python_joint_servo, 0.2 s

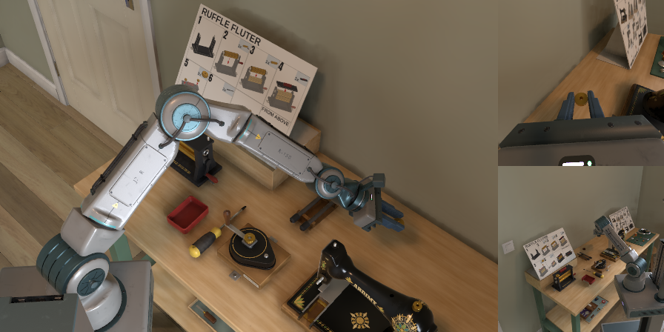R joints 46 49 -41 93 -7 -3 -136, 189 -713 185, -12 -81 -58, -99 16 -2, 25. Torso joints 563. Base. Camera -594 -313 1305, 66 -4 -75, -6 -100 0
arm.servo_j([0.808, 0.852, -0.712, 1.628, -0.115, -0.054, -2.367])
arm.gripper.move(0.025)
torso.move(0.563)
base.move(0.000, 0.000, 0.000)

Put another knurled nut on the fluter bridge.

arm.servo_j([0.809, 0.684, -0.615, 1.796, -0.128, -0.170, -2.559])
arm.gripper.move(0.000)
